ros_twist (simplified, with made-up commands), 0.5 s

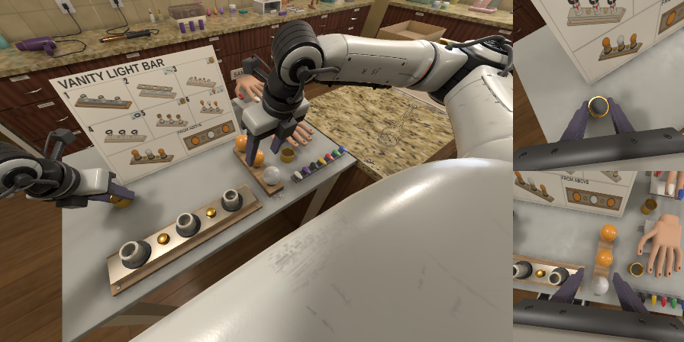R 407 -230 981, 24 3 -97, 5 -100 -2, 70. L 558 143 886, 33 -14 -93, -40 -92 0, 44. Base. Head -32 52. Camera 134 -40 1331, 53 -33 -78, -53 -85 0

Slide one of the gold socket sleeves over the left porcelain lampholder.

right_twist: {linear: {x: 0.034, y: -0.123, z: 0.001}, angular: {x: -0.04, y: -0.02, z: -0.69}}
right_gripper: {position: 0.070}
left_twist: {linear: {x: 0.000, y: 0.000, z: 0.000}, angular: {x: 0.00, y: 0.00, z: 0.00}}
left_gripper: {position: 0.039}
cmd_vel: {linear: {x: 0.000, y: 0.000}, angular: {z: 0.000}}
head: {pan: 0.00, tilt: 0.00}
